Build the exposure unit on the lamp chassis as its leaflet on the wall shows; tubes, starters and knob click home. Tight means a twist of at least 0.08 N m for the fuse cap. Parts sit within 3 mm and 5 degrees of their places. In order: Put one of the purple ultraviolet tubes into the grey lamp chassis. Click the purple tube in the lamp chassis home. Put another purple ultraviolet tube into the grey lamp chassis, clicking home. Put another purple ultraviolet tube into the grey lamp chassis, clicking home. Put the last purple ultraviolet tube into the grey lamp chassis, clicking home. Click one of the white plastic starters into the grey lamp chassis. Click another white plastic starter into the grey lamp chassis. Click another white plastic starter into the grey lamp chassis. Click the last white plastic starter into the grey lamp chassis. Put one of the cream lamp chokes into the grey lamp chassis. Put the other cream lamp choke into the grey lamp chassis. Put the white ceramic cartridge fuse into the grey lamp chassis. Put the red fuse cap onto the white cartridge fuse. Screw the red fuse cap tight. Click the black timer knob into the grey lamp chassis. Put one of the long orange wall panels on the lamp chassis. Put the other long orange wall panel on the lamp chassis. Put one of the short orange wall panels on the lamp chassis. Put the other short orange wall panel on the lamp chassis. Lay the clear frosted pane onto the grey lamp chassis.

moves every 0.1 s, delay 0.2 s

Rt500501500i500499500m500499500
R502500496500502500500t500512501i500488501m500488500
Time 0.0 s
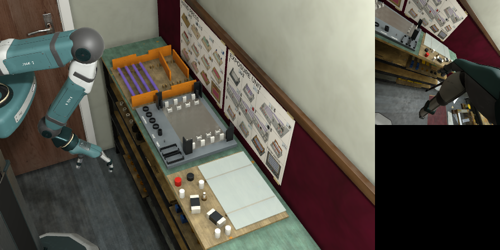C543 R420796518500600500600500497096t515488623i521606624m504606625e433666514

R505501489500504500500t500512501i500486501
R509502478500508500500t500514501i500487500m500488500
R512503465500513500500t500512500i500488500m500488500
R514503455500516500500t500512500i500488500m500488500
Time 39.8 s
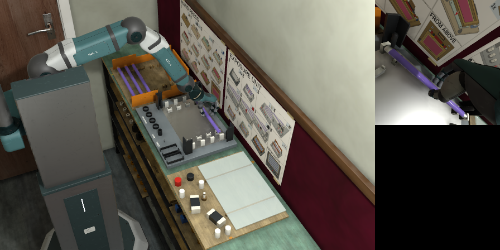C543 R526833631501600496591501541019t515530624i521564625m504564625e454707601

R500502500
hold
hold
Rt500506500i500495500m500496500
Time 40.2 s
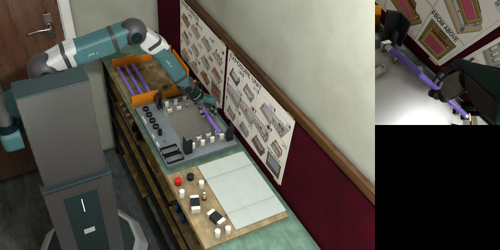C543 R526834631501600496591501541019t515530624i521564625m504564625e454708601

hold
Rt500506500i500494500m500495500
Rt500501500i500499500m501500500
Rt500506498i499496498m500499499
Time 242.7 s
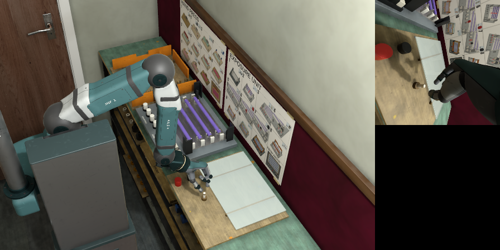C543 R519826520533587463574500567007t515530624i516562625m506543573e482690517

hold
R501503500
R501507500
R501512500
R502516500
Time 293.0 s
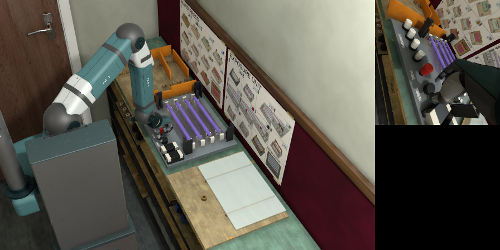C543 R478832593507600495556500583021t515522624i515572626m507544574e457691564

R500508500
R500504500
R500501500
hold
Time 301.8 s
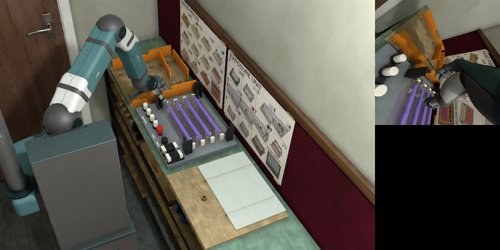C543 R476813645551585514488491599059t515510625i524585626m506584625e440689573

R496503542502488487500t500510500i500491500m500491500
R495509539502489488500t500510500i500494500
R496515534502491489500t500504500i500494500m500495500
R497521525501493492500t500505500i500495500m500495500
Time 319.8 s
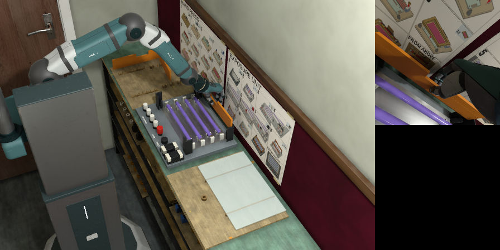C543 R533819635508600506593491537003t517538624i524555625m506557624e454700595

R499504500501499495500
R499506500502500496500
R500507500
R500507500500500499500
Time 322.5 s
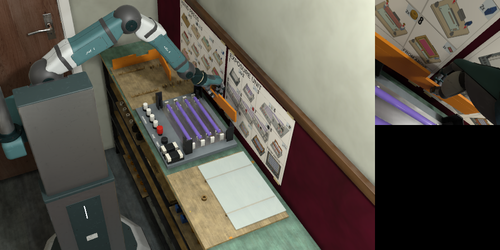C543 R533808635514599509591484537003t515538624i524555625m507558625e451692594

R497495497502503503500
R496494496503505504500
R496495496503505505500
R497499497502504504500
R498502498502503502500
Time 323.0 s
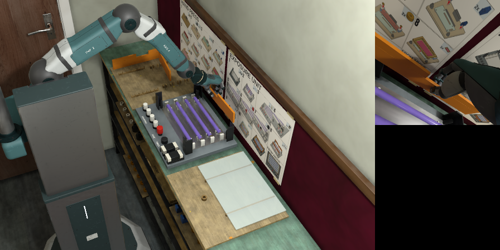C543 R532806634511599511593486533003t515538624i524555625m507558625e450690593

R499503499
R500501500500500500500
hold
hold
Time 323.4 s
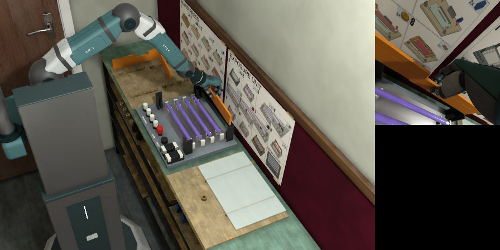C543 R531807633508599513595489528003t515538624i524555625m507558625e450689593

hold
R499502500
R499504501
R499506501
R499508501500500499500
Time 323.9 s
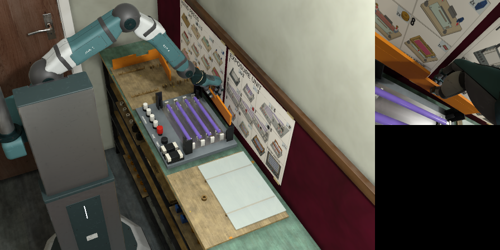C543 R531807634508599513595489529003t515538624i524555625m507558625e450690593

R499509500
R500508500i498491497m499494498
R500506499
R501504498
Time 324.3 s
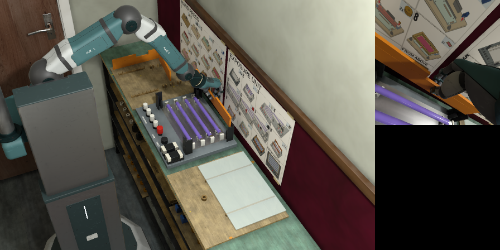C543 R531810634509599513595488529003t515538624i524555625m507558625e451692594

R501505498
R501506498
R500508499
R501509499
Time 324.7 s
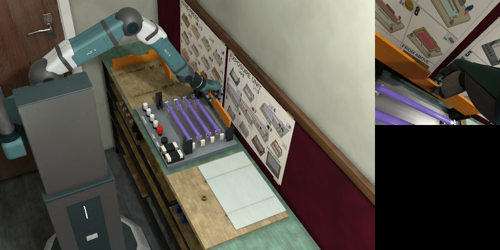C543 R531813633509599513595488529003t515538624i523555626m506558625e452694594

R504509501
R506507502
R505506502
R505504501
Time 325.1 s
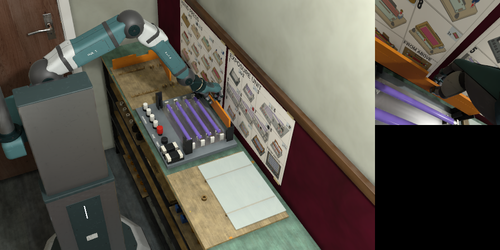C543 R532816634509599513595488529003t515538624i523555626m506557625e453697594

hold
hold
hold
hold
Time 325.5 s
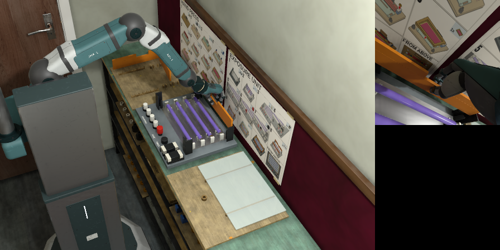C543 R533818635509599513595488529003t515538624i523555626m506558625e454700595

hold
R500501500501500498500
R500501500501500496500
R499503501502500496500
R499505501502500496500
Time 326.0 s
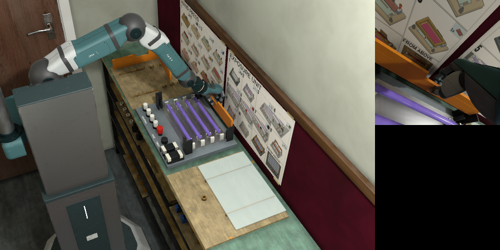C543 R534819635510599514595486529003t515538624i523555626m506558625e454700595

R499507501
R500508501
R500507501
R500505500
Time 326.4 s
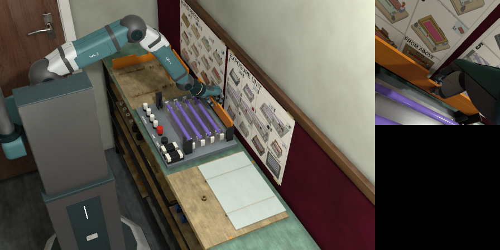C543 R533821635514598516594481529003t515538624i523555626m506558625e455702595

hold
hold
hold
hold
hold
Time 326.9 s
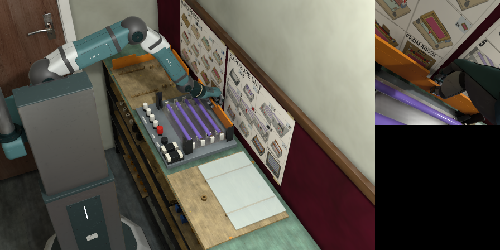C543 R533823635514598516594482529003t515538624i523555626m506558625e455703595

Rm500493496
R500500500
R500503500500500499500
R500508499500500498500
R499513499501500498500
R499517500
R500517500501500499500
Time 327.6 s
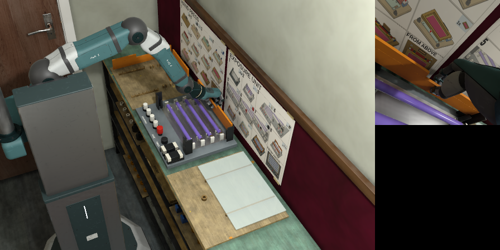C543 R533824635516598516594480529003t515538624i523555626m507557625e456705596

R499515500
R500510500
R500506500
hold
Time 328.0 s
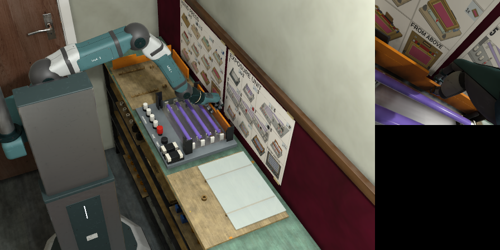C543 R533831635517597517593479529003t515538624i523555626m507558625e457711596

hold
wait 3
R500501500t501508498i499495499m499496499
Rt500499500i500499500m500499500
Rt500498500i500502500m500502500
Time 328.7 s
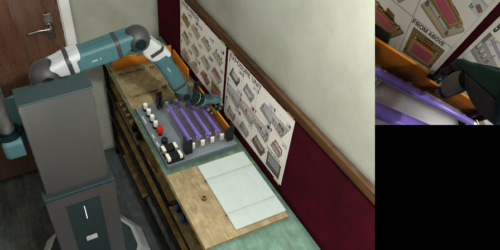C543 R533833635517597517593479529003t515538624i523555626m507558625e457712596

Rt500496500i500504500m500504500
Rt500494500i500508500m500507500
Ri500506499m500505500
Ri500503499m500501500
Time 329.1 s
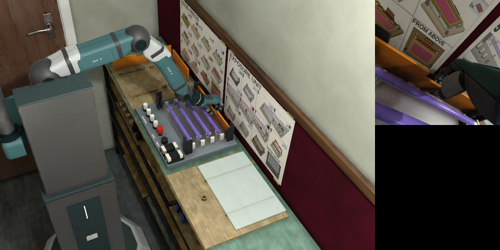C543 R533833635517597517593479529010t515535625i523559626m507561625e457712596

hold
R500496500
R500490500
R498480502499499500500
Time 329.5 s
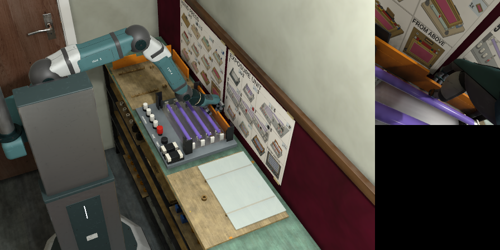C543 R533833635517597517593479529017t515531625i523563625m507564625e457712596

R495469506499497499500
R489465513498495498500
R482468522496491497500
R476477531494488497500
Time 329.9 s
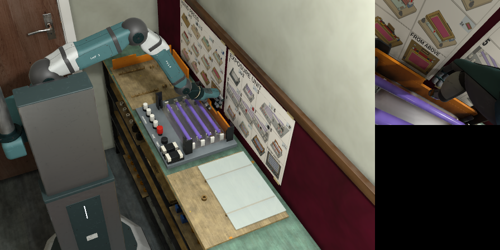C543 R532823637518597516592478531018t515531625i523563625m507563625e456705596

R471488537493485496500
R469495540493484495500
R468498541494484494500
R467500541494484494500
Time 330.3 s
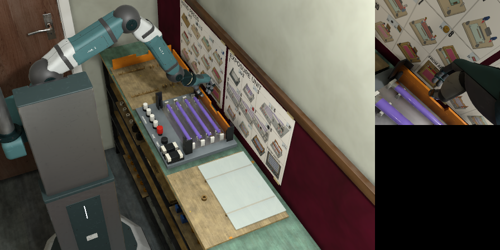C543 R521815649521597511583476550018t515531625i523563625m507563625e449696601

R466501542494483494500
R467500542494483494500
R467500541494484494500
R466500541494484494500
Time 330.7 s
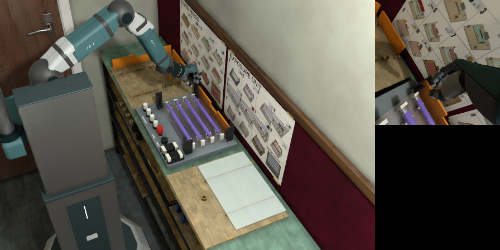C543 R508815666527596508566475571018t515531625i523563625m507563625e443695610

R465501542494484493500
R466501542495484493500
R466500541495484493500
R465500541495484492500
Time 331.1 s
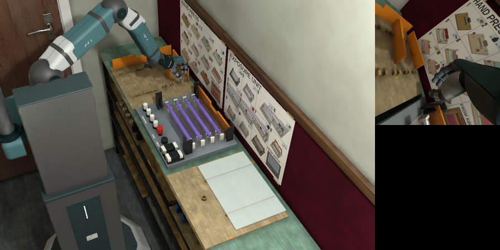C543 R495815683535593507545477586018t515531625i523563625m507563625e436695619

R465500542496484492500
R465501542496484492500
R464500542496484492500
R464500542496484491500
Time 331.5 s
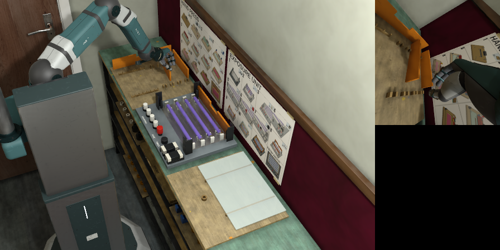C543 R481815700544589510521479596018t515531625i523563625m507563625e428698626

R464501542496484491500
R463501543497484491500
R463500543497484491500
R463500543498484490500
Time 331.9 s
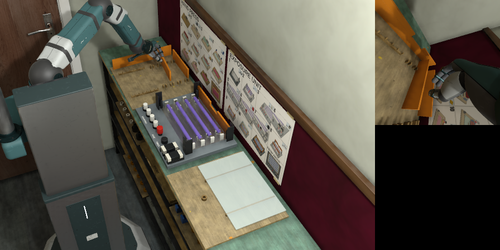C543 R467815718552584516495485599018t515531625i523563625m507563625e420702634

R463501543498485490500
R464503542498486491500
R466508539498487491500
R472515531499489492500
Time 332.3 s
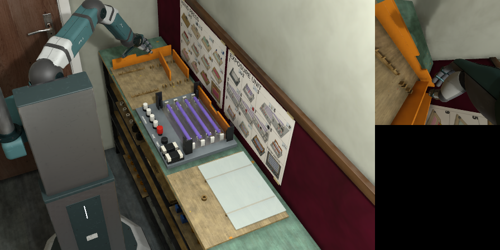C543 R453815737559577525472491595018t515531625i523563625m507563625e412709640

R480522521500493495500
R488522512500496497500
R494518506
R497511502
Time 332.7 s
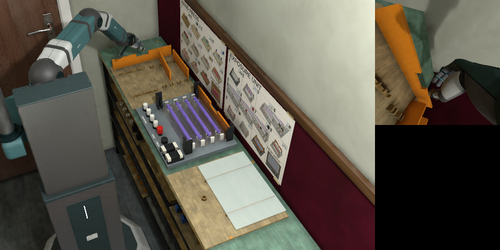C543 R443822748562572532458496591018t515531625i523563625m507563625e406722644

R498505500
hold
hold
hold
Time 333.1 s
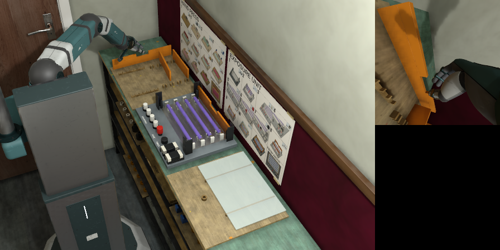C543 R442826749562571532457497590018t515531625i523563625m507563625e405728644

R500500500
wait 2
R500504500
R500508500
R500514500
R500518500
R500519500
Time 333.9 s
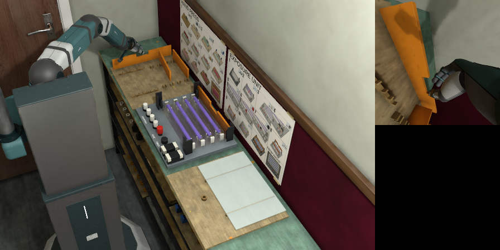C543 R442827749562571532457496590018t515531625i523563625m507563625e405729645

R500517500500500500500
R500512500
R500508500
hold
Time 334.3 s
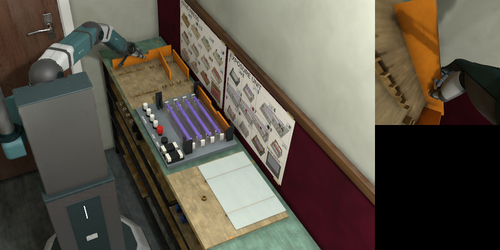C543 R442835749562571532457497590018t515531625i523563625m507563625e405737644

hold
hold
Rt501506500i500496500m500495500
hold
Rt500506500i500496500m500495500
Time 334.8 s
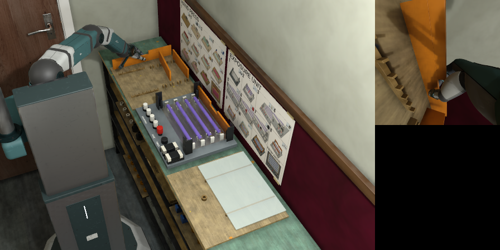C543 R442837749562571532457497590018t515531625i523563625m507563625e405740644

Rt500505500i500496500m500495500
Rt500505500i500496500m500495500
Rt500500499i500495500m499500500
Rt500504499i500499500m499498499
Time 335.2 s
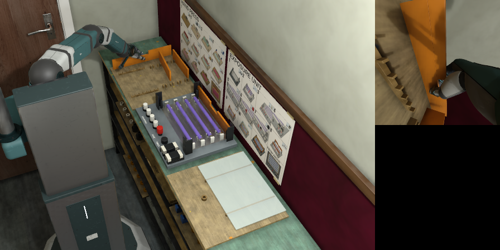C543 R442837749562571532457497590006t515537625i524558625m507558626e405740644

Rt501510497i499498499m499495498
Rt501517495i499496498m500493497
Rt502519493i499493497m500491496
hold
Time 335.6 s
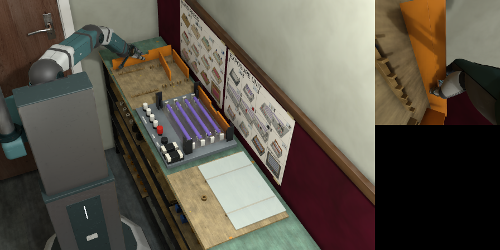C543 R442837749562571532457497590005t515537625i524557626m506557626e405740644

hold
R500493500
R500485500t501517494
R501472497500501501500
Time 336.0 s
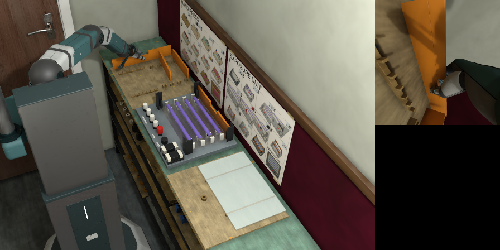C543 R442837749562571532457497590003t515539625i524556625m507557626e405740644

R502463493
R505459485500503502500
R509462476499505504500
R514468466499507505500
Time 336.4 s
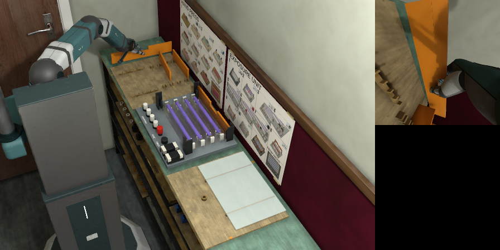C543 R442827748562572532458496591003t516539625i524557625m507557626e406727644

R517475458499509506500
R519482452499510507500
R520486449499511507500
R521487448499511507500
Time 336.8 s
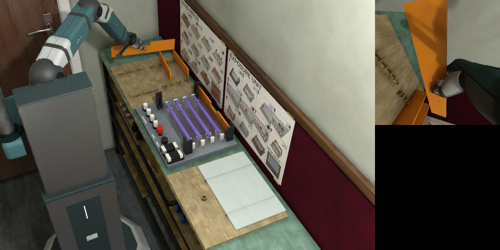C543 R447813735560576526467494594003t516539625i524557625m507557626e408706640

R522488448499512507500
R522489448499513508500
R521489448499513508500
R521488447500513507500
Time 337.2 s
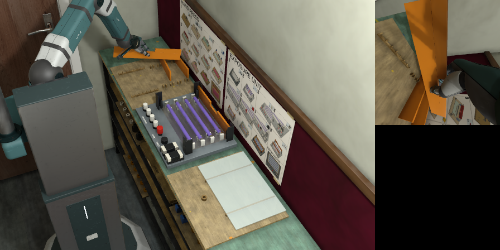C543 R454808714555582517482492598003t516539625i524557625m507557626e413691632

R522488447500514507500
R522489447500514507500
R522489447500515507500
R522489447501515507500
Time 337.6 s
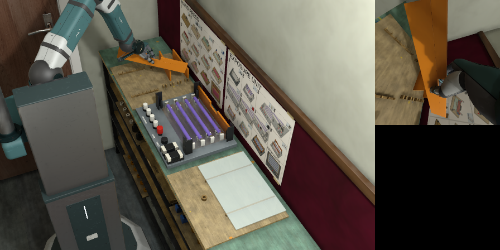C543 R462803692548587507502491600003t516539625i524557625m507557626e417680623

R522488447501516506500
R522488446501516506500
R522489446501517507500
R522489446501517507500
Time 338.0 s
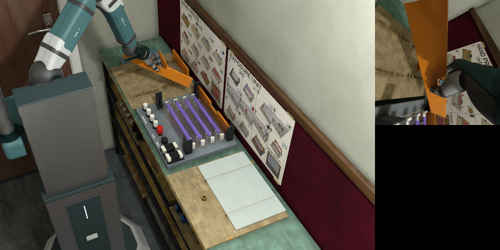C543 R469798670540592499524490596003t516539625i524557625m507557626e421672612

R522489447501517506500
R522489447502518506500
R522489447502518506500
R521489447502518505500
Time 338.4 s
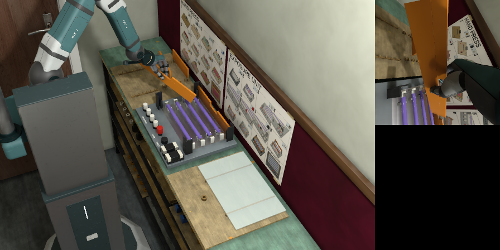C543 R477794648530595493548492588003t516539625i524557625m507557626e423665601

R520489448502518505500
R520489448502518505500
R520489448502519505500t501516494i498492497
R520490448503519505500
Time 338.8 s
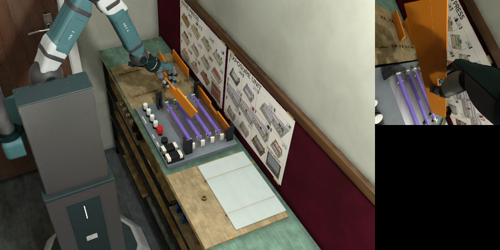C543 R485789627520597490569493572003t516539625i524557625m507557626e424660589

R520491450503518504500
R517494456502516503500
R514498464502513503500
R509502476501508502500
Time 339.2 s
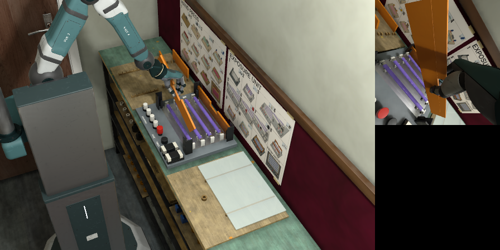C543 R492785607511599490586496551003t516539625i524557625m507557626e424657579

R505504486500504501500
R502503493
R501501497
hold
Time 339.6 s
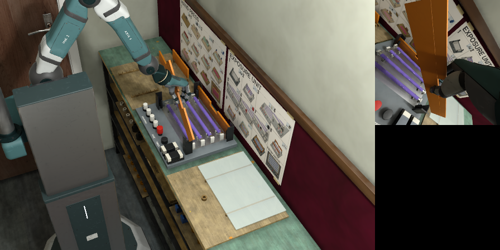C543 R495786597506599491592498540003t516539625i524557625m507557626e425657575

hold
hold
R500502500500500499500
R500504500499499499500
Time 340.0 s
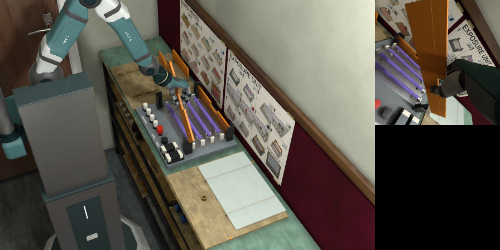C543 R496786597506599491592498539003t516539625i524557625m507557626e426657575

R500508500499498499500
R500510501499498498500
R499512501
R499513502500499499500
